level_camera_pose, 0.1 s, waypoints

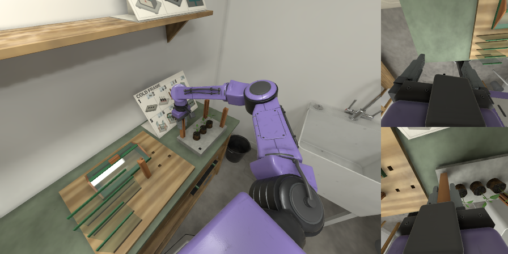R -47 548 546, 0 100 0, 65 0 76, 27. L -562 306 -65, 0 100 0, 80 0 60, 94. Base. Head -37 46. Camera 686, 0 72 70, 100 0 0
R488637386500600500565500576027 L359576234500600500580500560094 B500500500 E500500

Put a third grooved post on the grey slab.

R488638386500600500565500576000 L359577234
